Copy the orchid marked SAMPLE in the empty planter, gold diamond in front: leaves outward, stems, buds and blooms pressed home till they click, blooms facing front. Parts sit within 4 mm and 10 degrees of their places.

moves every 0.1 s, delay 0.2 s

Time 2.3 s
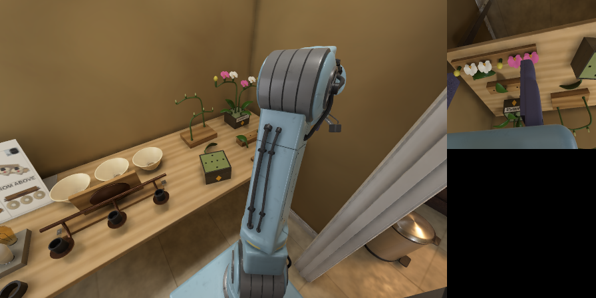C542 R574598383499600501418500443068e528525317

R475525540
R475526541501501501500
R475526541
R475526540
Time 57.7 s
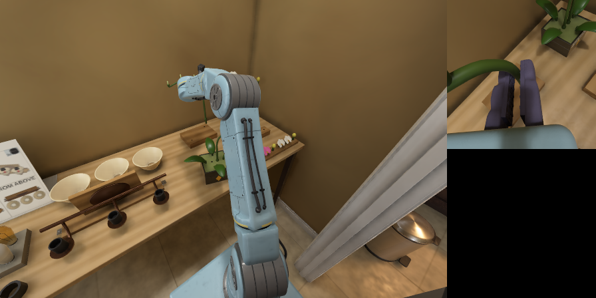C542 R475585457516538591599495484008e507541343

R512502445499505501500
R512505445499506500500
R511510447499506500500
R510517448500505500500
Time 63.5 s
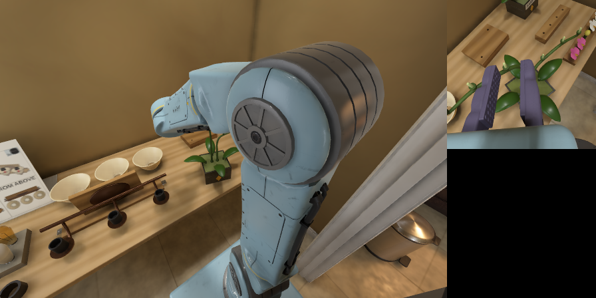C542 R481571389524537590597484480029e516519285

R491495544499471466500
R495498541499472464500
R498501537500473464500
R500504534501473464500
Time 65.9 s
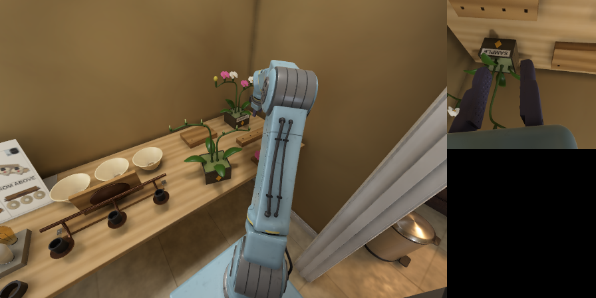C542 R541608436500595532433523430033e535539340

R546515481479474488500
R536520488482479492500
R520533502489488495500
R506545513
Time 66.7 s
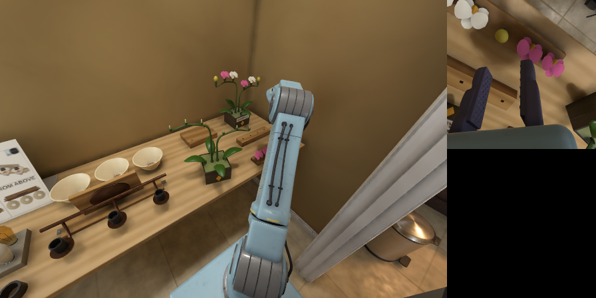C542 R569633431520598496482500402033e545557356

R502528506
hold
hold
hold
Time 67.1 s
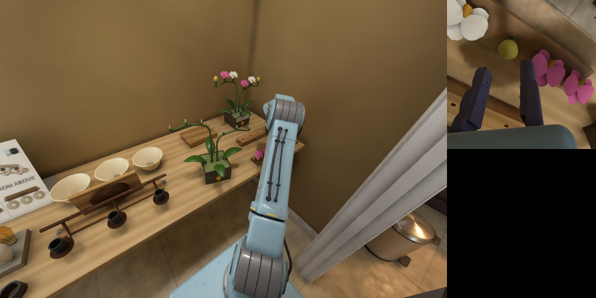C542 R570651436520598496481500402033e546568364

R502510500
R504519499500499501500
R505523499
R504520499
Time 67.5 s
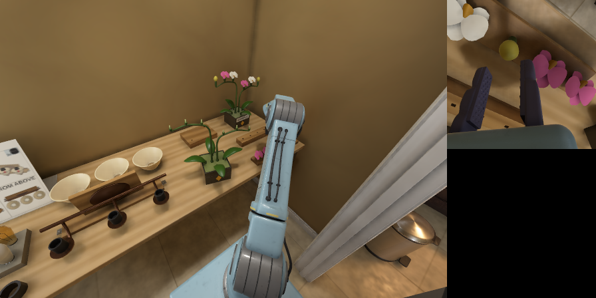C542 R570652436520598497482501402033e546568365

R503513501
R502506503
hold
hold
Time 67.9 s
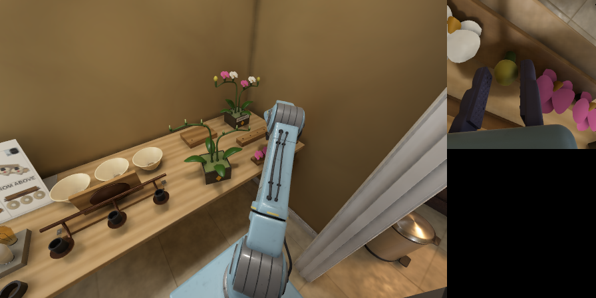C542 R572661436520598497482500402033e548573366

R500500500500500500482
hold
hold
hold
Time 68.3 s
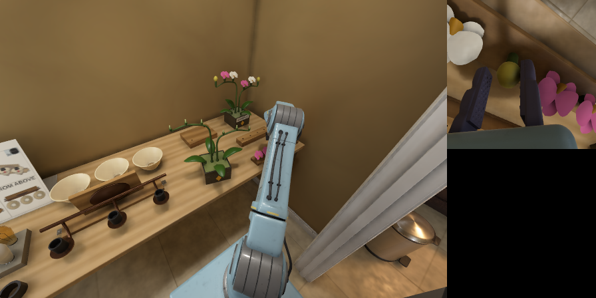C542 R572661437520598497482500402031e548574367

hold
hold
R500499500500500500490
hold
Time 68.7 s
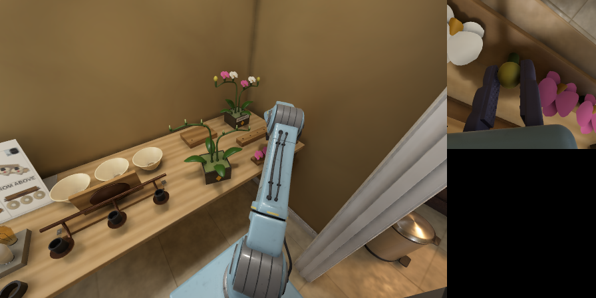C542 R572661437520598497482500402022e548574367

R500500500
hold
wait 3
R500484500
R500467500
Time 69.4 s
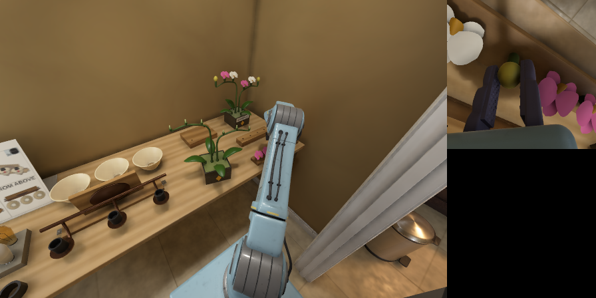C542 R572661437520598497482500402022e548574367

R496454498501501500500
R492449497500502500500
R490445496500503500500
R490444496499503500500
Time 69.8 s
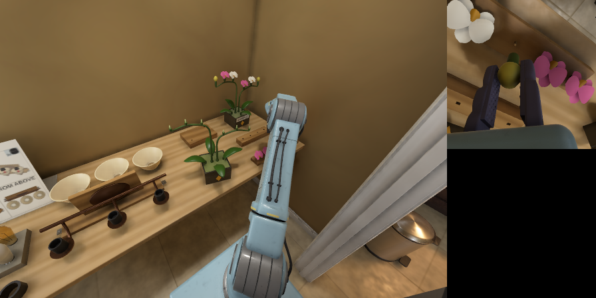C542 R571646436519598497481501402022e547567363

R490443496499502500500
R489444496500502500500
R489444495500503500500
R489444495499503500500
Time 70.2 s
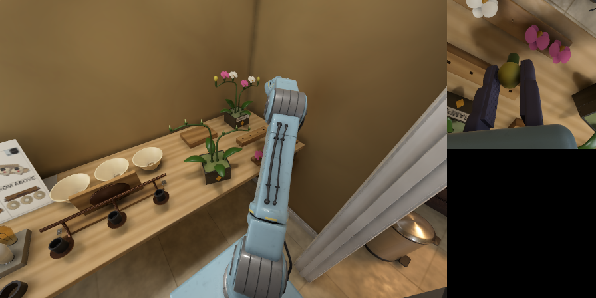C542 R566621434519598496478501403022e542557358

R489444496499503500500
R489444496
R487447495500502500500
R484451493500503499500
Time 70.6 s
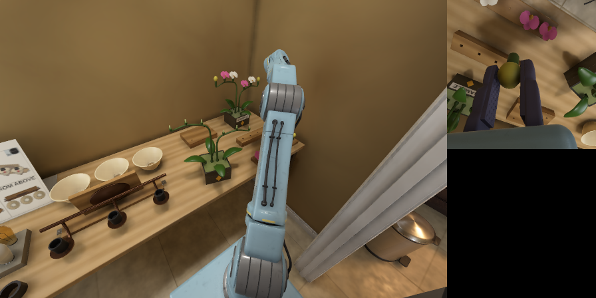C542 R561596432519598495473501404022e537552354

R476463490499503499500
R466475486499502500500
R456487482499502500500
R449496479500503500500
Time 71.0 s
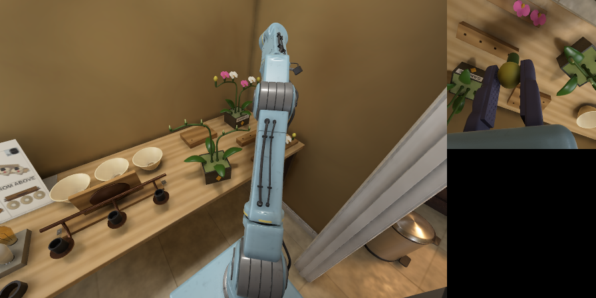C542 R552577428519598495470501405022e532550354

R447500479500503500500
R446500479500502500500e482481476
R446500479500502500500
R446500478500503500500
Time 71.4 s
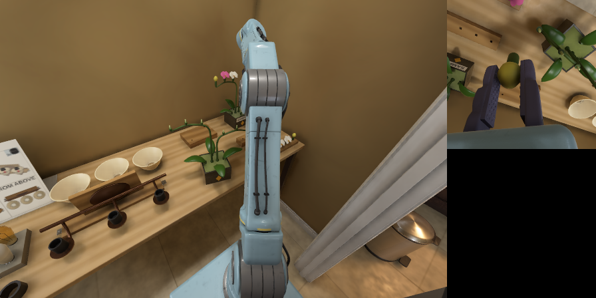C542 R530575419519598494466501406022e522540343

R446500478500503500500
R446500479499502500500
R447499479499502500500
R447500478500503500500
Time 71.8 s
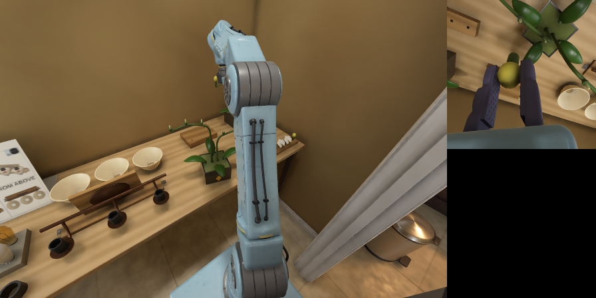C542 R506575410519598493462501407022e514534334

R447500478500503501500
R446500478500502501500
R446500479500502500500
R447500479500502500500
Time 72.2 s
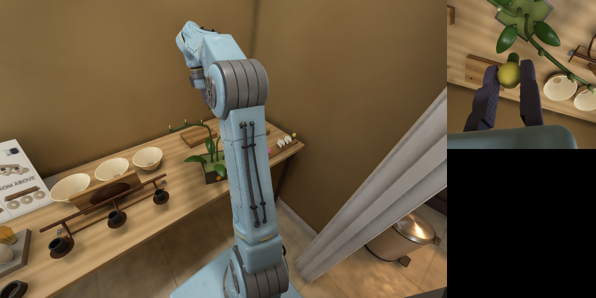C542 R482574400518598492459500409022e506532329

R447500479499503500500
R449501479499503500500
R456508483500502500500
R468514487
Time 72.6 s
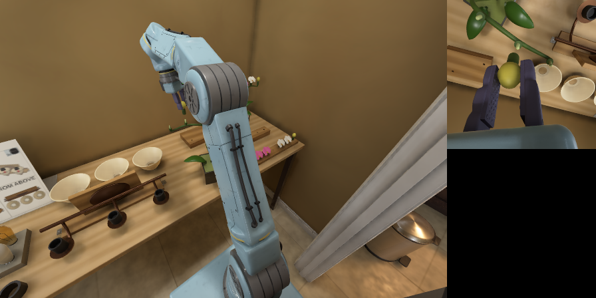C542 R459574390518598491455500411022e496533327

R483510493
R495503498
hold
hold
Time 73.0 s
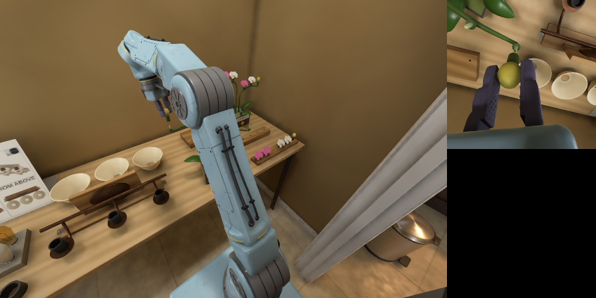C542 R447578385518598491454500411022e490535327

R500508500
R500515500
R500515500
R500512500
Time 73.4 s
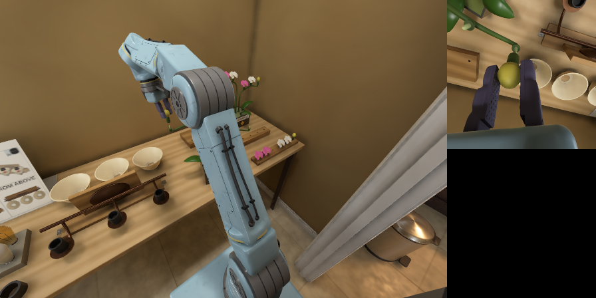C542 R447581385518598491454500411022e490535327

R500510500
R500509500
R501510500
R502511500
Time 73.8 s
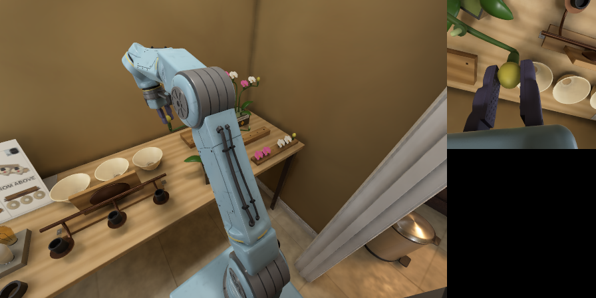C542 R447586385518598491454500411022e490535327

R502511500
R501509501499501500500
R500503501
R500498501
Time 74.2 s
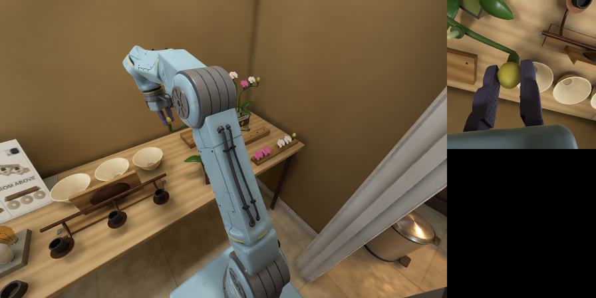C542 R447587386518598492454501411022e491535327

R500497501
hold
R500497500
hold
R499497500500500500510
hold
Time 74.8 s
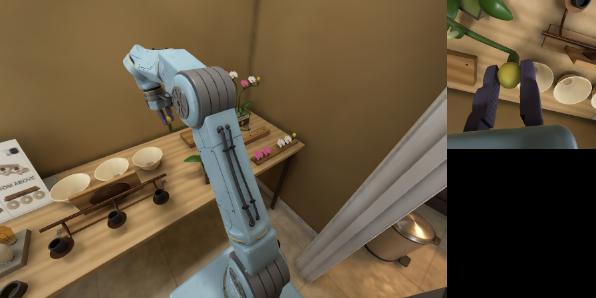C542 R447587385518598491454500411022e491535327

hold
hold
hold
R500500499
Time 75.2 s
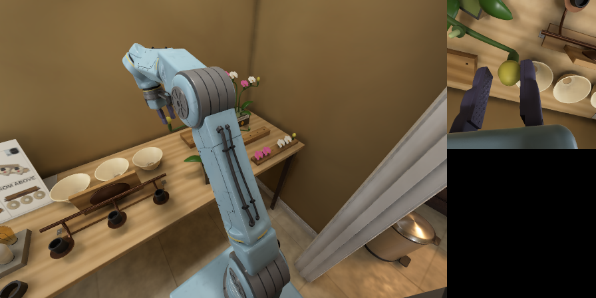C542 R447586386518598491453500411032e491535327

R499496499
R496482501
R497472506501499499500
R510485520503497497500
R526506535504496495500
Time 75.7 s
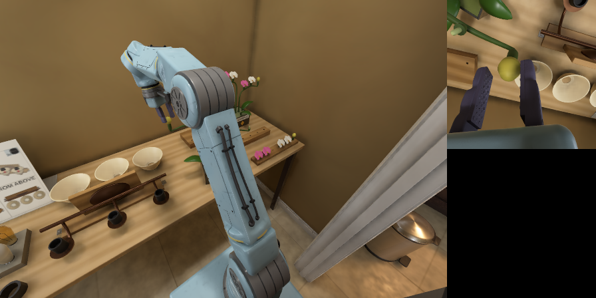C542 R446583385518598491454500411032e490535327

R535518545505496494500
R537523546506495494500
R539523545506494494500
R542524545506494493500
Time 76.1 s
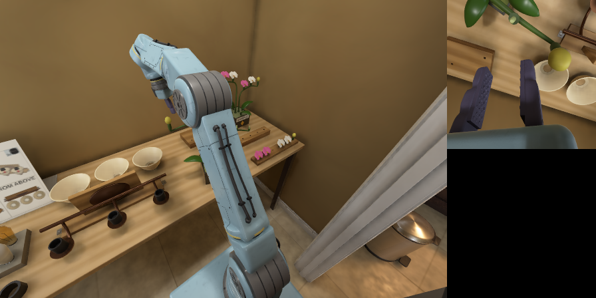C542 R455582399524597497458508409032e490539333

R544523542505494493500e514510519
R545522539504493493500e516509518
R548523539504493493500e515510518
R547523537505493492500e514511517
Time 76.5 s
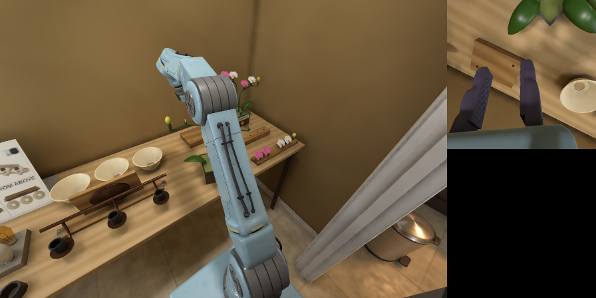C542 R473592418534594508468519407032e494543342

R549523535504493492500e515511516
R550522532503492492500e517510516
R552523530502492492500
R553523528501492492500
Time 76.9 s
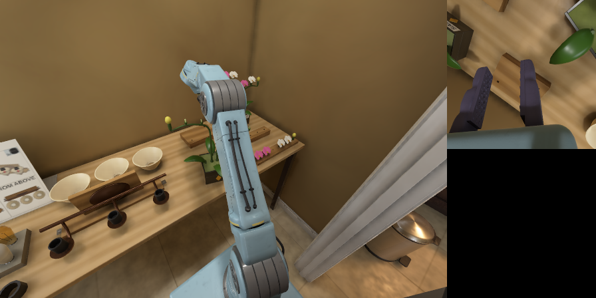C542 R494602435543589517481527406032e501548350

R554523526501491492500
R555524525501491492500
R555524521500491492500
R555525518499490492500
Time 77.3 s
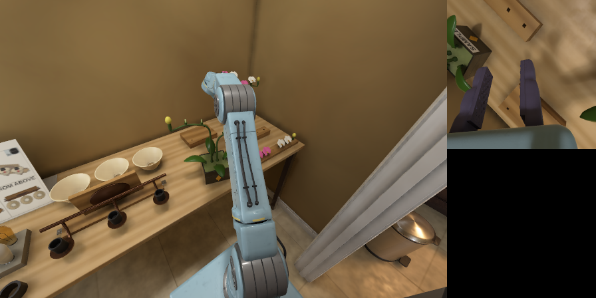C542 R517612447551582524496530405032e509554357

R556525515499490492500
R557525514498490492500
R556525510497490492500
R555525506497489492500
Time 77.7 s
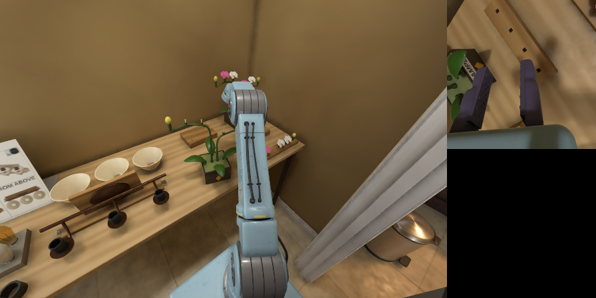C542 R541623456557576531513528405032e518559362

R554525500496489492500e528509504
R554523497496489492500
R554524497496489493500
R552523497495489493500
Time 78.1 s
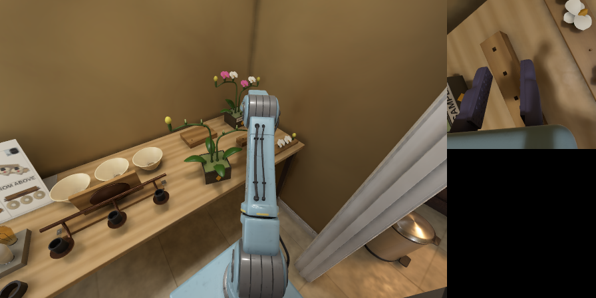C542 R566634459561571536531520407032e529565365

R553523497495489493500
R552523497496490493500
R548524501497492494500
R541524505497493495500
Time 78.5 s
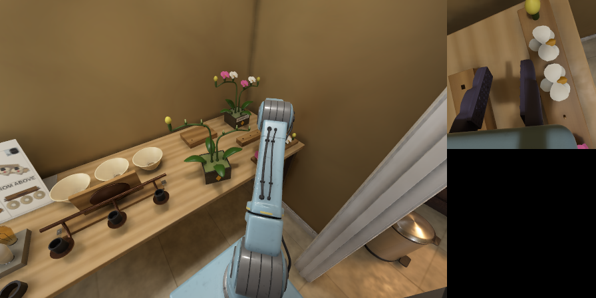C542 R590644457563566541548508413032e541570367

R525516504
hold
hold
hold
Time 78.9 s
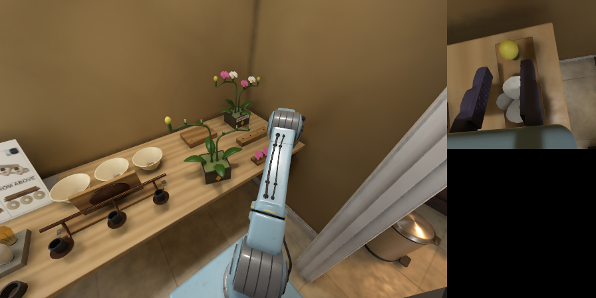C542 R606654458563564544557501418032e550580369

R507506504
R512512509501500499500
R515516510
R511513509
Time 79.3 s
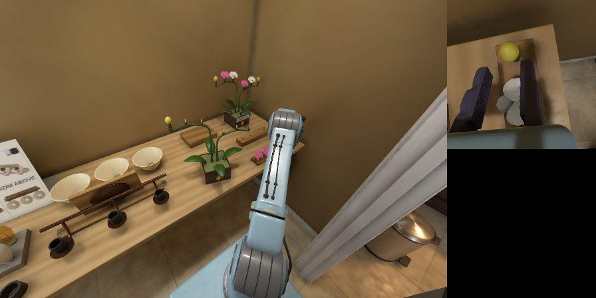C542 R608654459563564544557501418032e551581370

R507508507
R502504506
hold
hold
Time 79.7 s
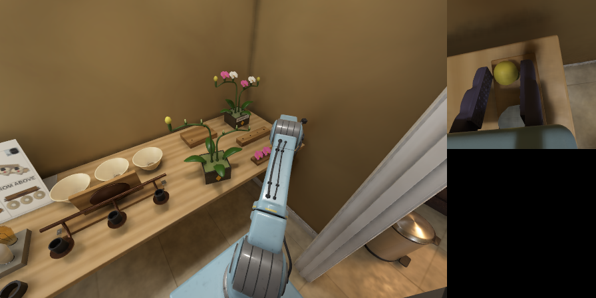C542 R612660463564563544557501418032e555590372

R500500500500500500483
hold
hold
hold
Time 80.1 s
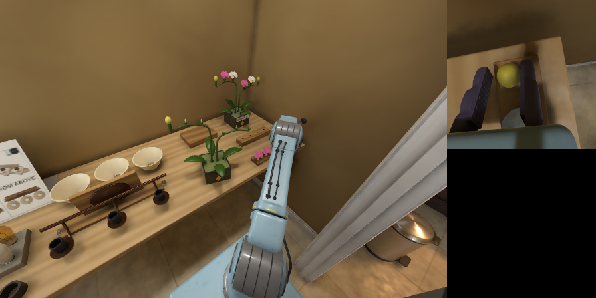C542 R612660464564563545557501418030e555591372

hold
hold
R500500500500500500490
hold
hold
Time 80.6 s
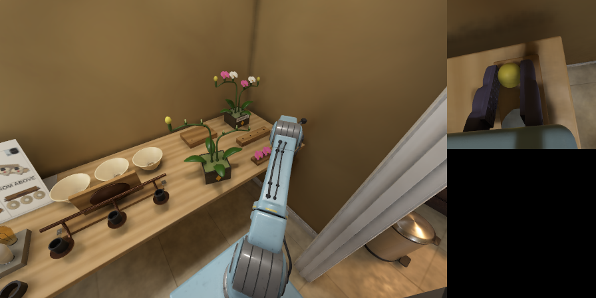C542 R612660464564563545557501418022e555591372

hold
hold
R500485500
R498471498
R487465491500501500500
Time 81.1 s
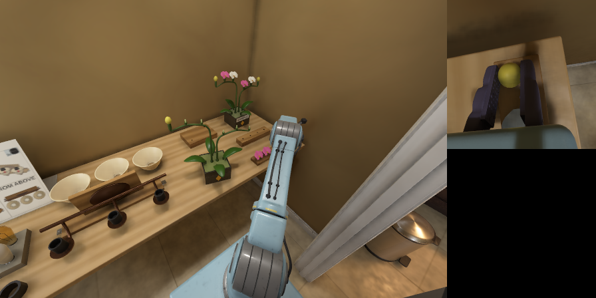C542 R612660464564563544557501418022e555591372

R475468484500503500500
R465468479500504500500e475456487
R462471476499505500500
R461472475499505500500
